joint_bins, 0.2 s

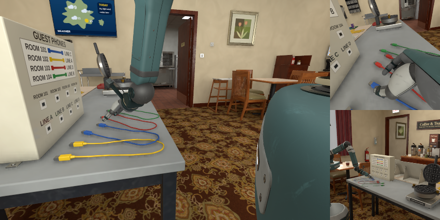R joints 13 53 111 -43 64, 681 -105 826, 65 40 -64, 52 -85 0, 20, tips 15 23 124, 15 71 126, 7 44 74. Torso joints 620. Base. Camera 153 235 1023, 56 -78 -28, -81 -59 0

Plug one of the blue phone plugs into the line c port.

125 138 117 129 128 52 128 128 128 128 128 128 128 128 128 128 128 128 128
